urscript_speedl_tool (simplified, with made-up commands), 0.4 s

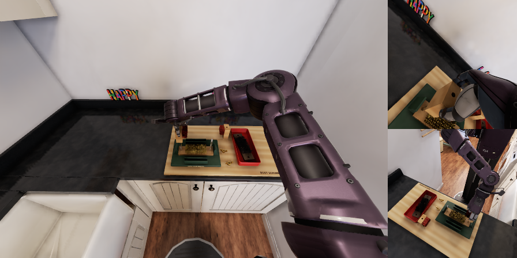R -68 426 430, 2 100 0, 2 0 100, 49, tips 13 10 105, 20 71 105, 5 71 105, -8 35 47, -18 34 43. Camera 622, 0 70 72, 100 0 0

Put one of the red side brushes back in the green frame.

speedl(in_tool([0.001, -0.001, 0.020, 0.00, -0.01, 0.00]), a=5)
rq_move(147)
set_thumb([0.000, 0.000, 0.000])
set_index([0.000, 0.000, 0.000])
set_middle([0.000, 0.000, 0.000])
set_ring([0.000, 0.000, 0.000])
set_little([0.000, 0.000, 0.000])
